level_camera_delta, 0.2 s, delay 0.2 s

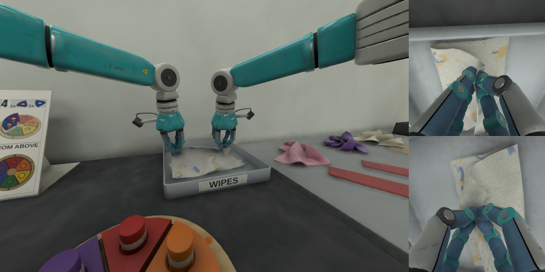R 67 161 465, 2 97 26, -61 22 -76, 1, tips 0 -6 123, 6 0 122, 0 9 122, -11 0 123. L -94 161 413, 7 99 14, -87 -1 49, 0, tips 0 4 124, 8 0 128, 0 -9 126, -6 0 128. Base. Camera 242, 0 27 96, 100 0 0

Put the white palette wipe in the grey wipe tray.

R492530524505493496499t500517489i478500484m500478485r523500484 L493529522502500502500t500480486i464500476m500531477r534500477 B500500500
